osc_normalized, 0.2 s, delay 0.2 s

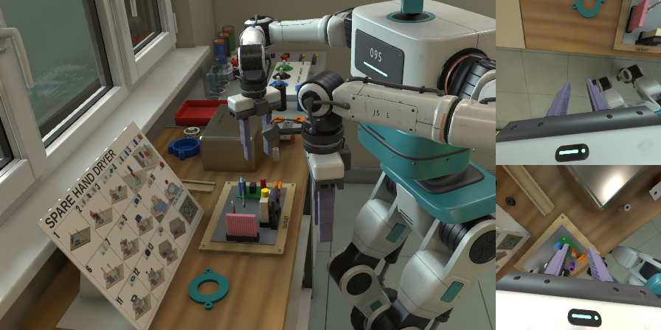R 379 -185 122, 1 1 -100, -98 -18 -1, 48. L 399 270 198, 0 0 -100, -26 -97 0, 40. Base. Camera 712 955 764, -22 -84 -50, -95 30 -8

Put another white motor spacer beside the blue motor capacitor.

[-0.167, -0.240, -0.068, 0.008, 0.002, 0.148, 0.25, 0.000, 0.000, 0.000, 0.000, 0.000, 0.000, 0.37, 0.000, 0.000, 0.000]
